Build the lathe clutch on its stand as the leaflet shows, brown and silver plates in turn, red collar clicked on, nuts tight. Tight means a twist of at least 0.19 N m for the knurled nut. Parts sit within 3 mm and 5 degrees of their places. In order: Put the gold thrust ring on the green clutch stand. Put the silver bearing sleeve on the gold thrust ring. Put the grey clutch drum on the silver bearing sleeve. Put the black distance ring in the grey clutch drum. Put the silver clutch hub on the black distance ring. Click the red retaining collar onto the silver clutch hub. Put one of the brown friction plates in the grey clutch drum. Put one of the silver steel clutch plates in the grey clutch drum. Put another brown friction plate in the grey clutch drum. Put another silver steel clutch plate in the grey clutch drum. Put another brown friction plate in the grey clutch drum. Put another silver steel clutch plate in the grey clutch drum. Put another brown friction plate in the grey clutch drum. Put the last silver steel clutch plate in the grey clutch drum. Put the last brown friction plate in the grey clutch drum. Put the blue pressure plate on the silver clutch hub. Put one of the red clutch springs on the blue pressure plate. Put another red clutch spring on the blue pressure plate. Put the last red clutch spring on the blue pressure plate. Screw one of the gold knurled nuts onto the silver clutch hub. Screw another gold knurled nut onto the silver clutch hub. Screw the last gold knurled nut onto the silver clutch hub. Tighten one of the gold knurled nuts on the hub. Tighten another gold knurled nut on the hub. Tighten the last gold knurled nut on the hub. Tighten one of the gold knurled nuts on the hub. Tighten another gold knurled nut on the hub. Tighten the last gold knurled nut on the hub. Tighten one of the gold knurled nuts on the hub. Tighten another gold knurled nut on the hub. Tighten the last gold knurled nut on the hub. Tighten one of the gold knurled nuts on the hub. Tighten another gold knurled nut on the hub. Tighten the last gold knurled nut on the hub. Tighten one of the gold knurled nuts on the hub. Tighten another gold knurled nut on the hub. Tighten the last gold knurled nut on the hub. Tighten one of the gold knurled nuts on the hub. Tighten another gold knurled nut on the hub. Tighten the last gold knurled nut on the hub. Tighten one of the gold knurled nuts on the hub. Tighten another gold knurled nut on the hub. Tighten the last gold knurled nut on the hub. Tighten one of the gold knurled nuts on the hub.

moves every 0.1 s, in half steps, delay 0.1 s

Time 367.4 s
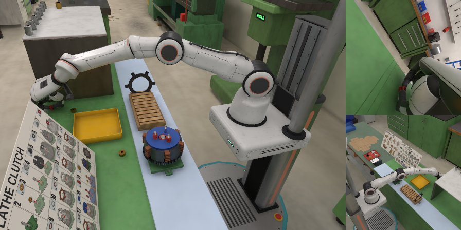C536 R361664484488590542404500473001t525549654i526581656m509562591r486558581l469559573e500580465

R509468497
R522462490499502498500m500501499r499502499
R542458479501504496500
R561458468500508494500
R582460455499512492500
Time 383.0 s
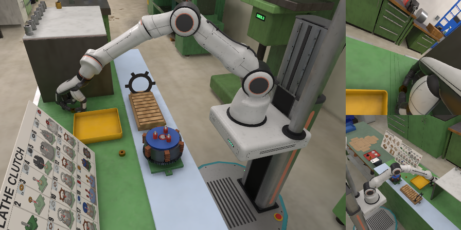C536 R388666480500600500402500521008t525544654i526586656m509562597r486557587l470557578e512555468

Rm500500496r499501496l500501497
Rm500501496r499501496l500501497
hold
Rm500502498r500502498l500501498
hold
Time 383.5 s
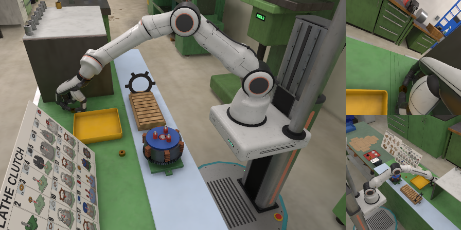C536 R388666480500600500402500521009t525544654i526586656m509563590r486559580l469559573e512555468

hold
R502496499r499502499
R504494499
R502484499
R504472499
R513458494499502498500
R528452482499506496500
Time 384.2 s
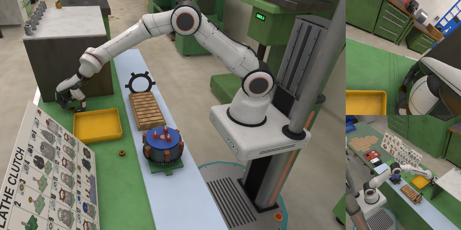C536 R388663480500600500402500521009t525544654i526586656m509564589r485561579l469559572e513553468

R546444467499510496500
R567446454500512494500
R583448441499516492500
R595454431499518490500
R598460428499520492500
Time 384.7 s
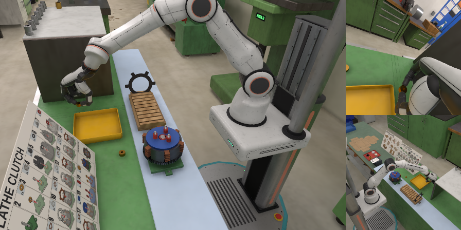C536 R402650470504600498405504531009t525544654i526586656m509564589r485561579l469559572e526539462

R600464427499520492500
R602466427501520491500
R603468424502520493500
R601470425501520496500
R604470426501520496500
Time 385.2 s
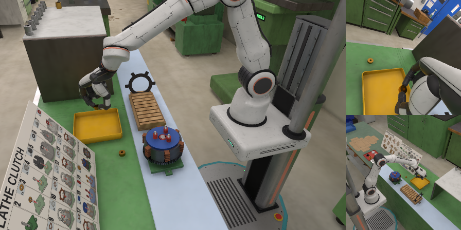C536 R429640450506600497413507549009t525544654i526586656m509564589r485561579l469559572e547526454

R604472426501520496500
R604472426501522497500
R605472425502522499500
R602474427502520499500
R602474429502520499500
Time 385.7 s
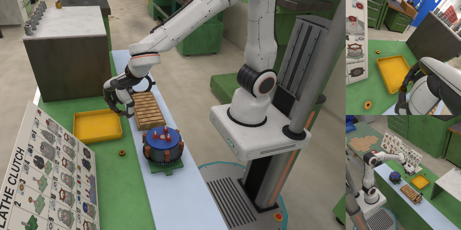C536 R457632430504600497425505566009t525544654i526586656m509564589r485561579l469559572e566519451

R600476429502520499500
R595482433500520500500
R585488441499518498500
R565500456501512497500
R543512470501508497500
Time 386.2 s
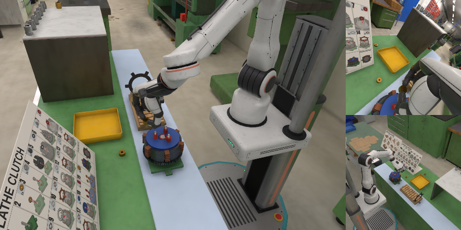C536 R483627411499600498439501579009t525544654i526586656m509564589r485561579l469559572e576518452

R523518486499504496500
R508516497
hold
hold
Rt501505499i500496499
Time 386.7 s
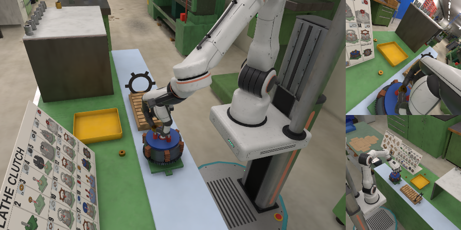C536 R489630407499600499442501581009t525544654i526586656m509564589r485561579l469559572e575518450

hold
hold
hold
R499500503
hold
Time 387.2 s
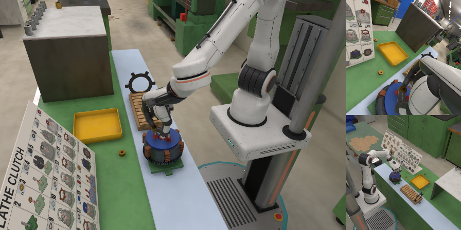C536 R489630407500600498442501581009t525545654i525586657m509564589r485561579l469559572e575518450

hold
hold
R501504502504502501500
R501510502506502500500
R498512501504502501500
R499510503
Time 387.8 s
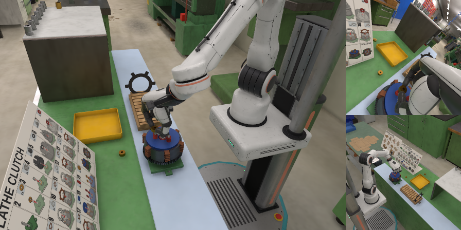C536 R489631407500600501442499582009t525545654i525586657m509564589r485561579l469559572e574518448

R503506501
R504502501
R505502502
R504504505
R502504506
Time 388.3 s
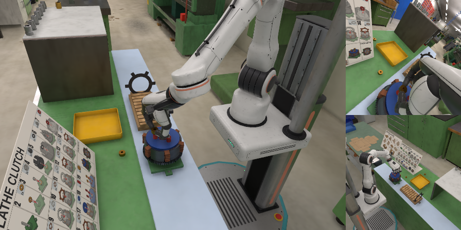C536 R489633407499600502443498582009t525545654i525586657m509564589r485561579l469559572e573518447

R499504504
R499504503
R499506503
R501504502
R500502500
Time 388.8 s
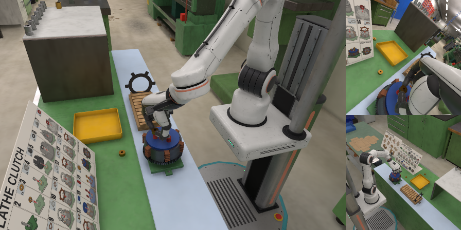C536 R489634407500600502443498582009t525545654i525586657m509564589r485561579l469559572e573519447

hold
hold
hold
R501498502
hold
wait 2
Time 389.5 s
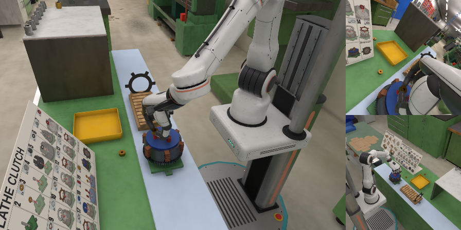C536 R489634407499600502443498582009t525545654i525586657m509564589r485561579l469559572e573518447

Rt500502499i501497499
Rt500501500i500499500
Rt500499500i500501500
Rt500498500i499502500
Rt500498500i500502500
Rt500497500i500503500r501500500l499500500
R501500502t500495500i500506499m500499505r501498503l500498503
Rt499497500i499505499m500499508r501499505l500498504
Rm500500508r500496507l501497508
Rm500500508r500498509l500500505
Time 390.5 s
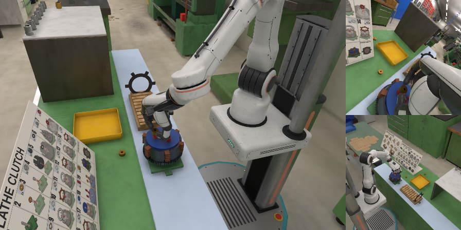C536 R489634407499600502443498582018t525539655i525593656m509563594r487559582l468557574e573519447

Rm500499507r499499506l501500503
Rm500498506r499501505l501500502
Rm500500503r500500503l501500502
Rm500500502r500500503l500500502
Rl500500502
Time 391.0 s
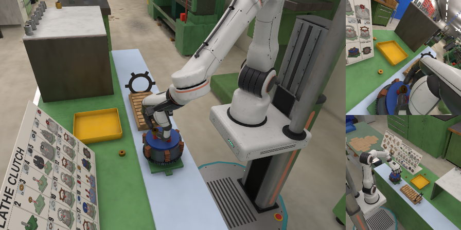C536 R489634407499600502443498582017t524539655i524594656m509562604r486557592l469556581e573519447

R501496502l500500502
R501490502
R494478502499498498500t500499500i500501500l501499501
R483466506498492494500l501499501
R468460511497482491500l501499501
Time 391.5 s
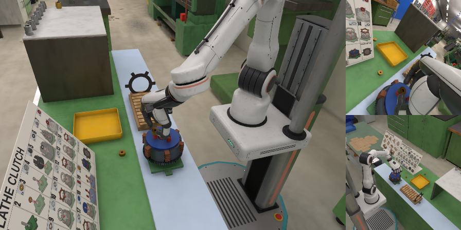C536 R488631407501600501442499581018t524539655i524595656m509562605r486557594l469556584e573518448

R446468515495472485500
R428478519495464480500
R423488522495460479500
R423496522493458481500
R423502522492458484500
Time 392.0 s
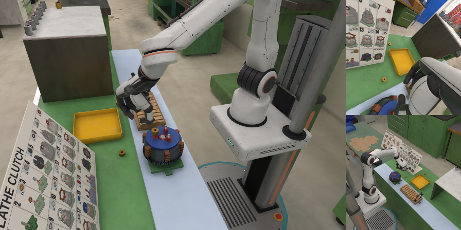C536 R472624412519598500421515559019t524538655i524595656m509562605r486557594l470555584e570519449

R423504522493458486500
R428506523492460488500
R429508522492462490500
R431510522493460492500
R435512520492462494500
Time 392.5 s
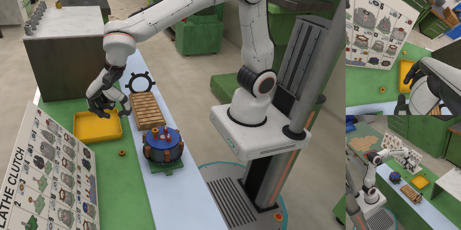C536 R452626418533594504408531523019t524538655i524595656m509562605r486557594l470555584e555523448

R435514520490462495500
R434514518490460495500
R434516518490460495500
R434516518490460497500
R436518516489458499500
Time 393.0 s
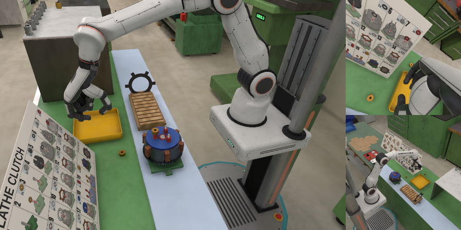C536 R433630423537592511409538484019t524538655i524595656m509562605r486557594l470555584e538531448

R435522514490456501500
R436526510490456501500
R436526505488454502500
R436528505487454505500
R437530503486452509500
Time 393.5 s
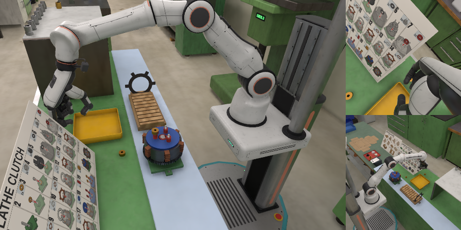C536 R414636426530594518425535443019t524538655i524595656m509562605r486557594l470555584e519546450

R441532501485452512500
R444534498484452514500
R449536499483452519500
R455538499481452524500
R463538498480454528500
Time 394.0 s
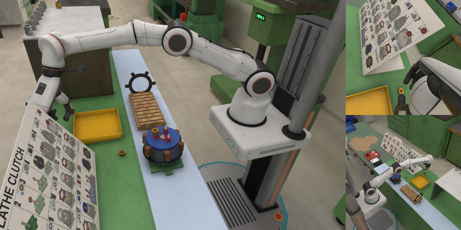C536 R397645426509598515458517411019t524538655i524595656m509562605r486557594l470555584e505567454

R472538497482462527500
R482542496486472522500
R490542497490482514500
R497534497494492508500
R501522497499498503500
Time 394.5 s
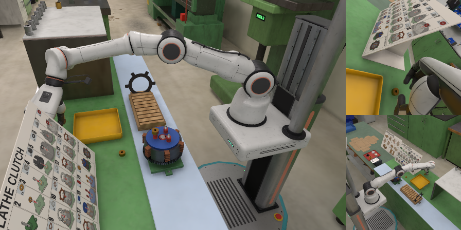C536 R389656425487599502483500401019t524538655i524595656m509562605r486557594l470555584e501576458

R503508497
hold
hold
hold
R503498501
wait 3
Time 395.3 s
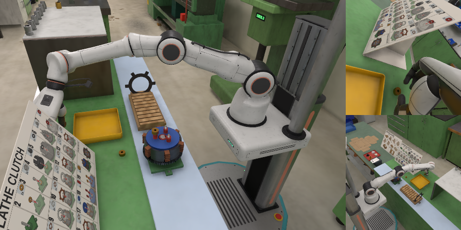C536 R389658425486599502483500401019t524538655i524595656m509562605r486557594l470555584e500577458

R504496499
hold
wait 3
R503500501
R501504502
R500508500
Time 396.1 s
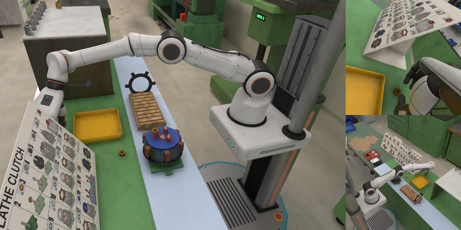C536 R389658425486599502483500401019t524538655i524595656m509562605r486557594l470555584e500577458

R502508499
R502508499
R503508501
R503508501
R502508499
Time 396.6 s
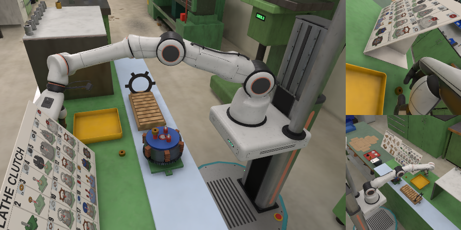C536 R389661425487599502483500401019t524538655i524595656m509562605r486557594l470555584e500578458

R502510499
R502508499
R503508501
R503508501
R503508501
